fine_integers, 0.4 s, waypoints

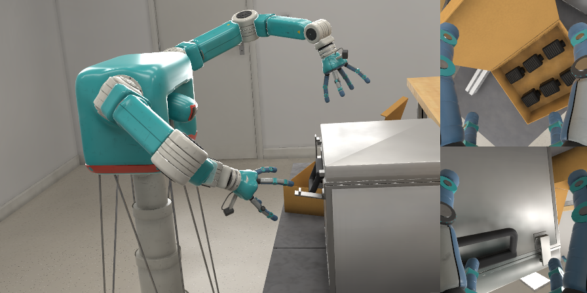R 394 -126 202, 73 50 -46, -3 71 71, 126, tips 0 -73 123, 72 0 123, 0 72 123, -72 0 123. L 605 306 404, 40 -12 -91, -22 -98 3, 126, tips 0 73 123, 73 0 123, 0 -73 123, -73 0 123. Camera 582 -1704 752, -20 95 -25, 98 18 -8
39419,-12626,20242,3530,21631,9169,12610,0,-7262,12319,7246,0,12324,0,7241,12326,-7219,0,12308,60468,30582,40396,29793,-3189,6512,12610,0,7273,12311,7278,0,12309,0,-7278,12309,-7278,0,12309

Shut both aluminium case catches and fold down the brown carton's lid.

40868,-20493,18242,3571,21573,9152,12610,0,-7253,12323,7235,0,12329,0,7235,12329,-7235,0,12329,67531,30869,34396,28804,-4304,9025,12610,0,7273,12311,7281,0,12308,0,-7278,12309,-7280,0,12308
